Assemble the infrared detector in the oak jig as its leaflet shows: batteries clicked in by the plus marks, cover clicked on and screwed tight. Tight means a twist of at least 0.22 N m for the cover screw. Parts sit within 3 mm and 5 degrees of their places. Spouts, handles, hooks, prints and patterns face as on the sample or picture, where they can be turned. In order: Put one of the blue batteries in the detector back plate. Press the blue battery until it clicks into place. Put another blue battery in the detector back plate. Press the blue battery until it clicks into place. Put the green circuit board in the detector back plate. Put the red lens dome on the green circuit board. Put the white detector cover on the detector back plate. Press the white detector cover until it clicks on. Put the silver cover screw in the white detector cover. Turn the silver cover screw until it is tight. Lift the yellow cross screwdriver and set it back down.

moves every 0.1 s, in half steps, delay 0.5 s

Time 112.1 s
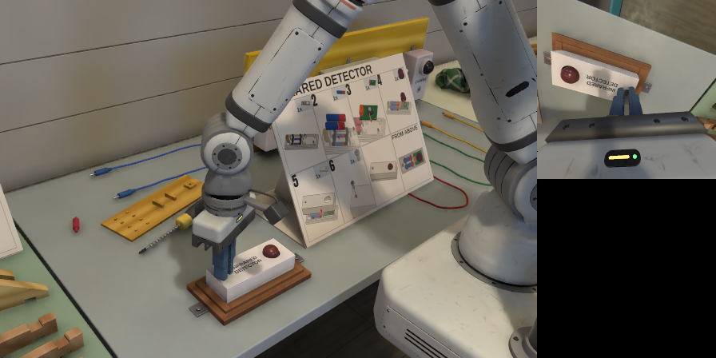C531 R495643414500600500456500410008e550510417

R500500500500608500500
R500500500500608500500
R500500500500606500500
R500500500500606500500
R500500500500608500500
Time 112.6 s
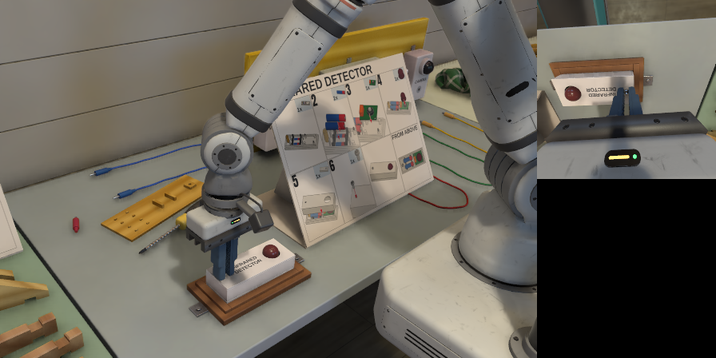C531 R495643414500600500415500447008e550510417

R500500500500608500500
R500500500500608500500
R500500500500608500500
R500500500500608500500
R500500500500608500500
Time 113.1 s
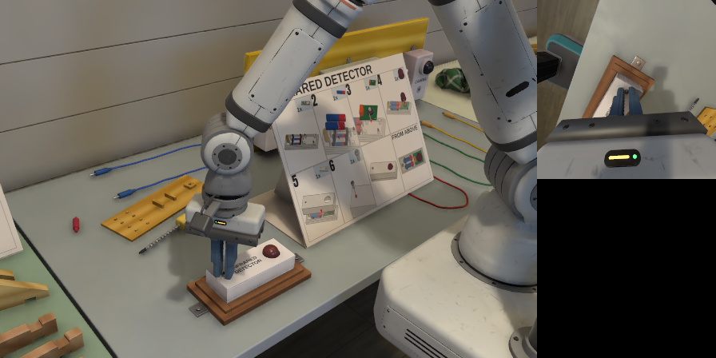C531 R495643414500600500409500541008e550510417

R500498500500608500500
R500498500500606500500
R500500500500606500500
R500500500500608500500
R500498500500608500500
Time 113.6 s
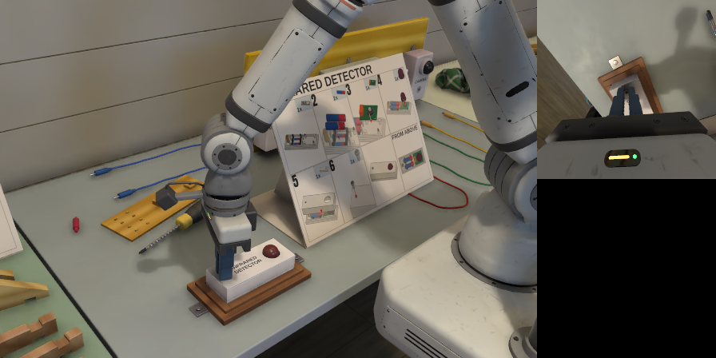C531 R495643414500600500475500597008e550510416

R500498500500608500500
R500500500500608500500
R500500500500608500500
R500498500500608500500
R500498500500608500500
